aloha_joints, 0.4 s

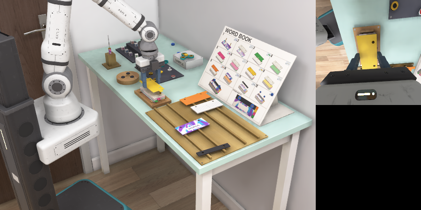R joints 36 6 128 0 46 71, 361 -222 68, 0 0 -100, 96 -29 0, 53. Torso joints 405. Base. Camera -638 -1231 810, 61 60 -51, 68 -73 -4
[0.634, 0.113, 2.232, -0.004, 0.796, 1.239, 0.48, 0.405, 0.000, 0.000, 0.000]

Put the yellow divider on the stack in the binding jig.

[0.632, 0.124, 2.235, -0.002, 0.782, 1.238, 0.48, 0.405, 0.000, 0.000, 0.000]
